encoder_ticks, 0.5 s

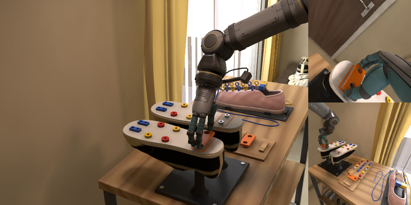R joints -20 21 -11 98 46 63 -103, 453 180 179, 0 0 -100, 0 100 0, 60, tips 13 4 104, 17 76 105, 3 77 105. Torso joints 583. Base. Camera 142 851 612, 50 -76 -42, -85 -53 -6
1825,2287,1921,3163,2576,2770,872,60,13,4,104,17,76,105,3,77,105,583,0,0,2048

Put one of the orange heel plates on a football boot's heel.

1828,2299,1924,3164,2577,2768,863,45,14,37,99,17,55,104,3,64,104,583,0,0,2048
